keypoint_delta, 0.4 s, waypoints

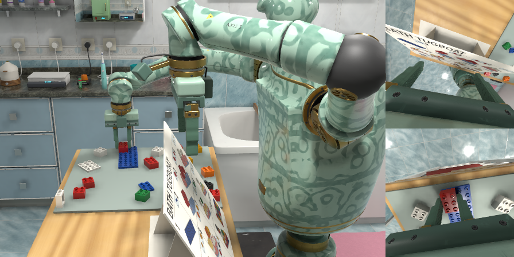R -238 583 1402, -1 100 0, 99 0 14, 31. L -9 305 772, 1 100 0, -15 0 99, 110. Base. Camera 619, 0 35 94, 100 0 0

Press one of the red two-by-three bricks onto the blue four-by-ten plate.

R499501500492500498514499501 L498500501500500499500500499 B500500500
